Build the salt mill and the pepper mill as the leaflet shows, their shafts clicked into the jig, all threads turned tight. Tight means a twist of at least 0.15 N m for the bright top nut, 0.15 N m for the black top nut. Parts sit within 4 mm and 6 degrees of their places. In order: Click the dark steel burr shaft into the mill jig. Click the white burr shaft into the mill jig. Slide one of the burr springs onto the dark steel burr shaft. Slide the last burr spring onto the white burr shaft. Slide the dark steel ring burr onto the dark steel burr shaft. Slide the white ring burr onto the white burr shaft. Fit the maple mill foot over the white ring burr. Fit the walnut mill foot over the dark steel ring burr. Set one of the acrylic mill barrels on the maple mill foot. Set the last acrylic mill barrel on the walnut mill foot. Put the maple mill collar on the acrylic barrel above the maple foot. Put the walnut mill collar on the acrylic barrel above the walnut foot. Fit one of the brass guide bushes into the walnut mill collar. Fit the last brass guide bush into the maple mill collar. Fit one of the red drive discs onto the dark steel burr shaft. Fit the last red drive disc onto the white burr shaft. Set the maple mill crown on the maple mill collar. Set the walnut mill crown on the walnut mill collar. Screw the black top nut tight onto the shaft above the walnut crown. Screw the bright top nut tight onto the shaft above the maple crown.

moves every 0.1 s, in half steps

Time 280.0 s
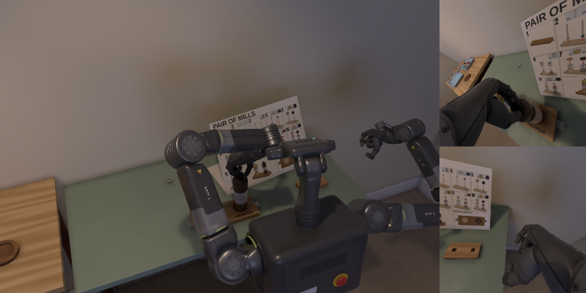C539 R637748542461592497493500600029t516517607i516577607m506543574r490540566l479540559e687747460 L517743507500600500590500456017t516470625i524437626m506439626r490460565l479461558e473675457

L498498500500616498500t500487496i499507497m500506497r500500497
L498498500500620498500t500488496r500500497l500500498
L498498500500620500500i499507498r500500497l500500498e395554450
L500498500500618500500r500500497l500500498
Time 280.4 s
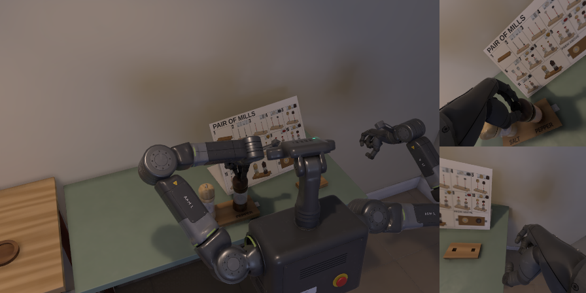C539 R636748542461592497493500600029t516517607i516577607m506543574r490540566l479540559e687746460 L516743507500600499533499406017t516470624i524438625m506439625r490460561l479460556e454683448

L500498498502614500500t500487496r500500497l500499498
L498498498500612498500l500499498e429572465
L498498498500608498500t501488497r500499497l500499498
L500498498500608498500l500499498
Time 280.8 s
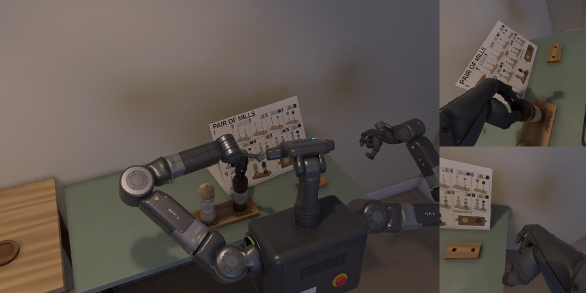C539 R636748542461592497493500600029t516517607i516577607m506543574r490540566l479540559e687747460 L516743507500600499462499407017t515470624i524437626m506439625r490460558l479459553e441695441

L500498498502606500500t501486496i499508497m499507497l500499498
L498498498502608500500t501488497i499507498m499506498r499499499
L498498498500610500500t501485496i499508498m500507498
L498498498500614500500t501488496i499506498m500505498r500498499
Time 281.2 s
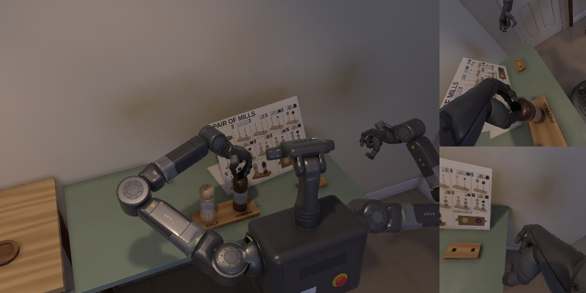C539 R637748542461592497493500600029t516517607i516577607m506543574r490540566l479540559e687747460 L517743507499600500412499453016t515470624i524437626m506439625r490459556l478458551e438709446

L498498498500620498500i499507498
L498498498500620498500e557532578
L498496498500616500500t500488497
L498496498502602500500
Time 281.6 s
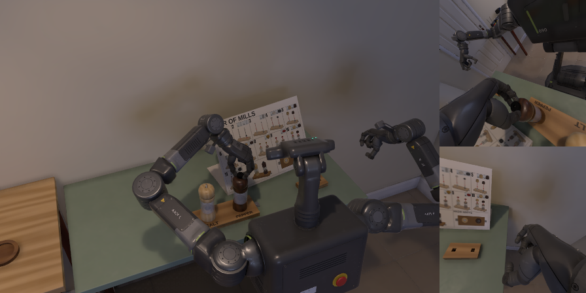C539 R636748542461592497493500600029t516517607i516577607m506543574r490540566l479540559e687747460 L517743507500600500404500528017t516470624i524437626m506439625r490457556l478458551e448716460

L499498496500580500500
L499496496500546500500
hold
hold
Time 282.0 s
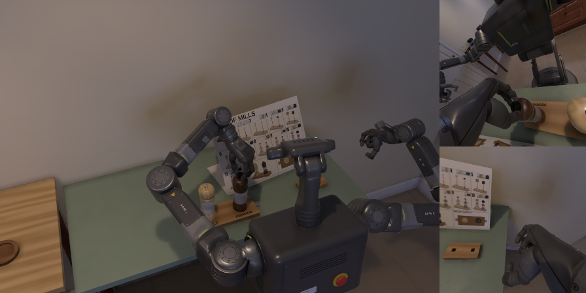C539 R636748542461592497493500600029t516517607i516577607m506543574r490540566l479540559e687746460 L517743507500600500420501560017t515470624i524437626m506439625r490457556l478458551e455718467

hold
hold
L498498498500498500500t500493498i499505499m500503499
L498498498500494500500t500499500i500501500m500501500
Lt500501500i500499500m500499500
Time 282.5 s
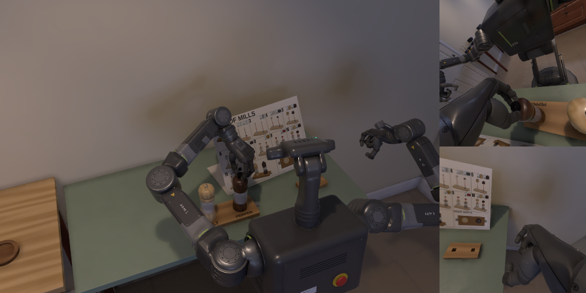C539 R636748542461592497493500600029t516517607i516577607m506543574r490540566l479540559e687746460 L517743507500600500419500559017t515470624i524437626m506439626r490457556l478458551e455718467

L498498498500492500500t500501500i500498500m500498500e493492493
L498498498500470500500t500502500i500498500m500498500
L498498498502438500500t500502500i500497500m500497500
L497498495502408500500t500505500i500495500m500494500r500501502l500501502e438492440
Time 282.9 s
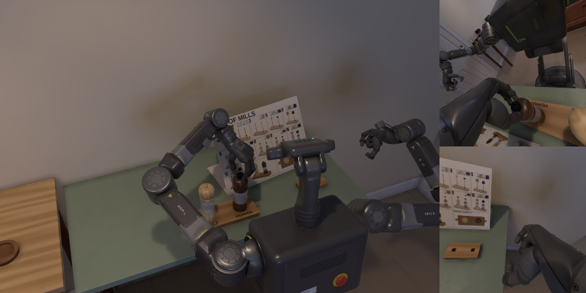C539 R637748542461592497493500600029t516517607i516577607m506543574r490540566l479540559e687747460 L517743507500600500410500543022t515473625i524435626m506436626r490457556l478458551e451717463

L497498495500392500500t500503500r500501504l500501503
L497498495500382500500i499498500r500503505l501503504e441468422
L500496498500382500500r500501506l501501505
L500496498502386498500
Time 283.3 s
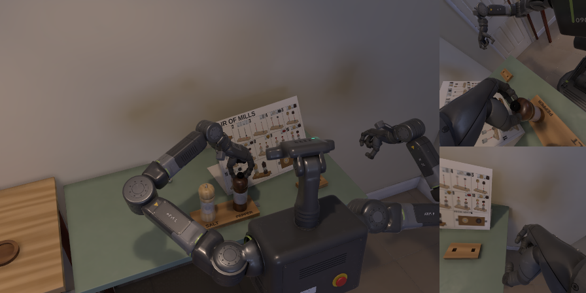C539 R636748542461592497493500600029t516517607i516577607m506543574r490540566l479540559e687746460 L516743507499600499404499471030t515476624i524431626m506431626r490460561l479461555e440712450

L500498498502394498500r500500504l500500503e488430445
L498498498502396498500
L498496498500396500500l500500502
L498498498500396498500r500500501e534420490
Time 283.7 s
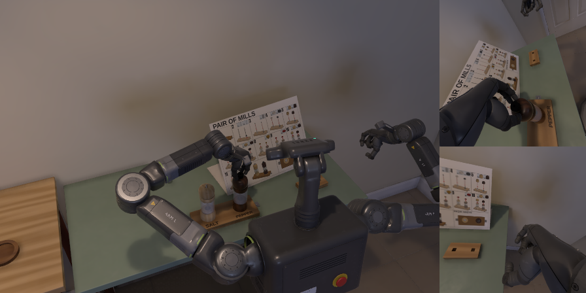C539 R637748542461592497493500600029t516517607i516577607m506543574r490540566l479540559e687747460 L516743507499600500445499417030t515476625i523431626m506431626r491460565l479461558e439698441

L500498498500394498500
L500498498500390500500
L500498500500386500500
L498498500500382500500e597430546
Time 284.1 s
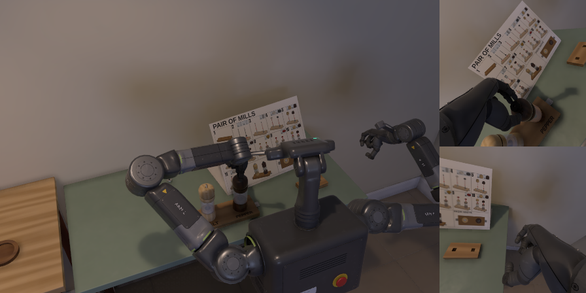C539 R637748542461592497493500600029t516517607i516577607m506543574r490540566l479540559e687747460 L517743507500600499512499401030t515476625i523431626m506431626r491460566l479461559e450684444

L498498500500380500500
L498498500500380500500e613448549
L498498500500380500500
L498498498500382502500e609470540
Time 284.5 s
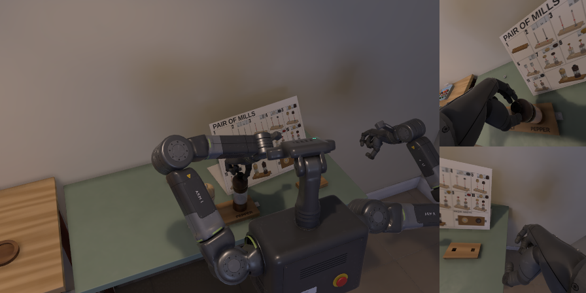C539 R637748542461592497493500600029t516517607i516577607m506543574r490540566l479540559e687747460 L516743507500600500578500438030t515476625i523431626m506431626r491460566l479461559e469674453

L498500498498396502500
L500498498500418500500e569492525
L498498498500450500500
hold
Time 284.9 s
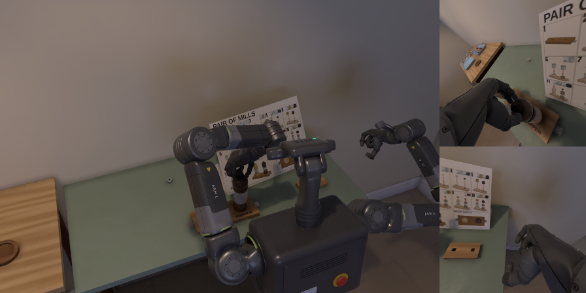C539 R637748542461592497493500600029t516517607i516577607m506543574r490540566l479540559e687747461 L517743507500600500599500490030t515476625i523431626m506431626r491460566l479461559e483672458

hold
hold
L500500500500504500500t500498500i500503500m500502500
L500500502500508500500t500494500i500507500m500506500
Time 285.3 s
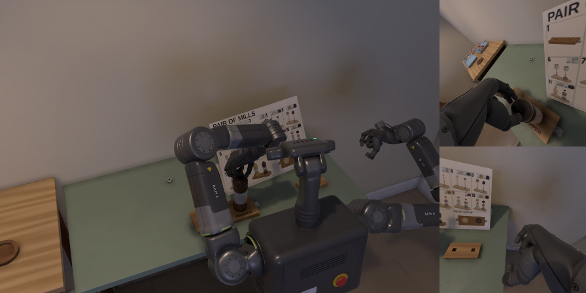C539 R636748542461592497493500600029t516517607i516577607m506543574r490540566l479540559e687747461 L516743507500600500600500491029t515475625i523432626m506431626r491460566l479461559e483672458

hold
Lt500495500i500507500m500506500
Lt500500499i500507500m500506500
L498498498500504498500t500499499i500503499m500502499
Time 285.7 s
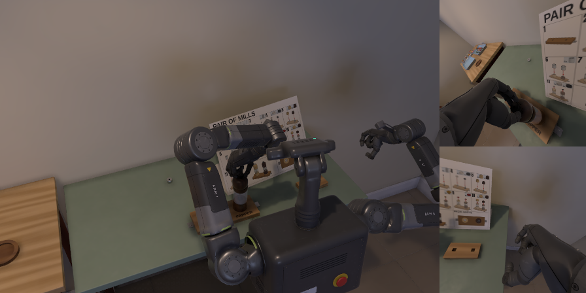C539 R636748542461592497493500600029t516517607i516577607m506543574r490540566l479540559e687747460 L517743507499600500599500488019t515472625i524439626m506437626r491460566l479461559e483672458

L498498498500530498500t501492498i499504498m500503498
L500500498500562500500t502484496i499505497m500505497r499500497l500500497
L498498498500592500500t502480494i499508497m500508496l501500497e437500468
L498498498500608500500t500482495
